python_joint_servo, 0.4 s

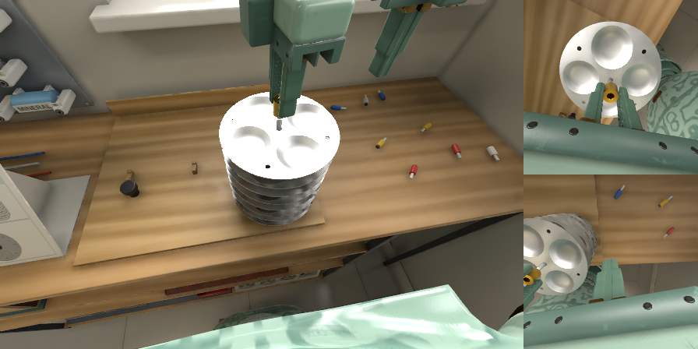R joints 130 49 -86 112 -111 133 9, 424 -214 284, 0 1 -100, 18 -98 -1, 0. L joints 137 -1 -95 88 158 -105 39, 400 -76 264, 0 1 -100, -98 -18 -1, 20. Torso joints 238. Base. Camera 179 -12 439, 54 -9 -84, -17 -99 0
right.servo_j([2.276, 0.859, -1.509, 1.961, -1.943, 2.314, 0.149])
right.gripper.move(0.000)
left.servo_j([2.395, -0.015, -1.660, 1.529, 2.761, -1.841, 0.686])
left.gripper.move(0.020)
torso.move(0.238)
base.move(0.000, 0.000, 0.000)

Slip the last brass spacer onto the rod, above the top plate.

left.servo_j([2.370, -0.014, -1.668, 1.552, 2.722, -1.812, 0.688])
left.gripper.move(0.010)
